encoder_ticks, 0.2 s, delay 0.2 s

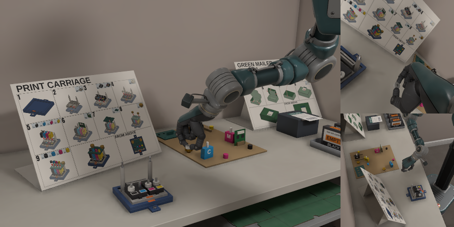R joints 14 45 -57 117 -2 -82 89, 409 -170 89, 0 -1 -100, 90 -45 0, 4, tips 18 32 106, 18 59 108, 6 44 69, -10 41 62, -21 40 56. Torso joints 912. Base. Camera 53 692 445, 42 -87 -26, -90 -44 1
2202,2565,1402,3376,2023,1109,3058,4,18,32,106,18,59,108,6,44,69,-10,41,62,-21,40,56,912,0,0,2048

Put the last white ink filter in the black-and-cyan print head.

2283,2359,1370,3289,1980,964,3054,2,17,33,105,18,57,107,6,44,69,-10,41,61,-21,40,55,911,0,0,2048
